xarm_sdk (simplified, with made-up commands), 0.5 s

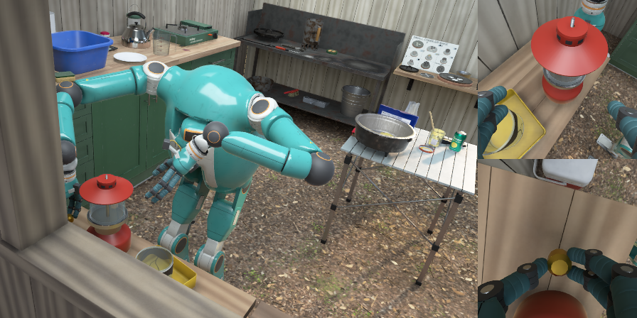R 551 -166 59, 0 -1 -100, -95 -30 0, 19, tips 0 -18 145, 12 19 146, -12 17 146. L 462 102 255, 39 -55 -74, -82 -57 0, 113, tips 0 66 146, 12 -64 147, -12 -64 147. Base. Camera 1249 728 912, -79 -38 -48, -49 86 13
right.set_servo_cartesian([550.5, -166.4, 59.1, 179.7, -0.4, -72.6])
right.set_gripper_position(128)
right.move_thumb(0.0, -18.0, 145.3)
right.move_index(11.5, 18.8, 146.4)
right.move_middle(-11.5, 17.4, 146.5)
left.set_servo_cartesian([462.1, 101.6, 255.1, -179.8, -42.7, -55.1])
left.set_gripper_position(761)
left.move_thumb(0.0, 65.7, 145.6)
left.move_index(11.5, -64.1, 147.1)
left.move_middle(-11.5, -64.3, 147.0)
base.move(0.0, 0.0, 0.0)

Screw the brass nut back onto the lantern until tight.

right.set_servo_cartesian([550.7, -166.7, 127.7, 179.7, -0.4, -72.6])
right.set_gripper_position(27)
right.move_thumb(0.0, -10.1, 143.1)
right.move_index(11.5, 13.0, 144.5)
right.move_middle(-11.5, 11.6, 144.6)
left.set_servo_cartesian([462.0, 101.6, 255.3, -179.8, -42.6, -55.0])
left.set_gripper_position(759)
left.move_thumb(0.0, 65.6, 145.6)
left.move_index(11.5, -63.9, 147.0)
left.move_middle(-11.5, -63.9, 147.0)
base.move(-0.1, -0.1, 0.0)
